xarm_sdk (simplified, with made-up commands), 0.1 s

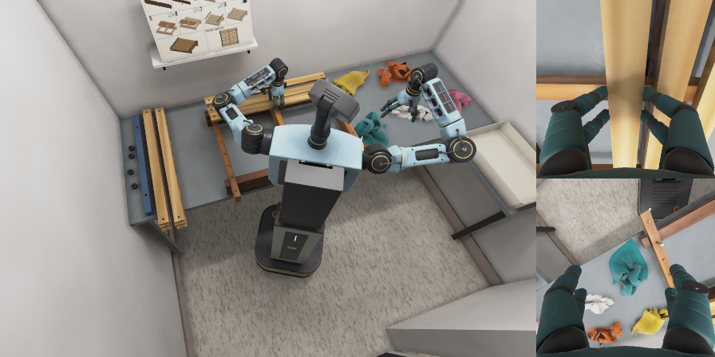R 363 -350 315, 0 0 -100, 0 100 0, 112, tips 19 -66 131, 19 66 131, -19 66 131, -19 -66 131. L 491 210 141, -1 2 -100, 88 48 0, 38, tips 18 27 130, 19 -28 131, -19 -28 131, -19 27 130. Base. Camera -550 83 1245, 47 7 -88, 17 -98 2
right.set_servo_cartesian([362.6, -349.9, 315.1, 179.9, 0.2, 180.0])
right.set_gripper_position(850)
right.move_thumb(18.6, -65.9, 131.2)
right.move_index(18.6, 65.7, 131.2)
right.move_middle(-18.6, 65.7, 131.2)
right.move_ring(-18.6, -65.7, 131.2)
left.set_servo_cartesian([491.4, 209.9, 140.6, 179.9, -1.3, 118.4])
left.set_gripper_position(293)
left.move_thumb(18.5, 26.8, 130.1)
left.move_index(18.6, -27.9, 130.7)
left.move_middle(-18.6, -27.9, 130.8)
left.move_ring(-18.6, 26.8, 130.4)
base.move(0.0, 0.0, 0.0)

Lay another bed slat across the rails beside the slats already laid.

right.set_servo_cartesian([362.3, -350.0, 315.1, 179.9, 0.2, 180.0])
left.set_servo_cartesian([491.4, 210.4, 138.5, 179.9, -1.3, 118.4])
left.set_gripper_position(177)
left.move_thumb(18.5, 6.6, 124.0)
left.move_index(18.6, 5.0, 117.7)
left.move_middle(-18.6, 5.0, 116.9)
left.move_ring(-18.6, -4.4, 118.3)
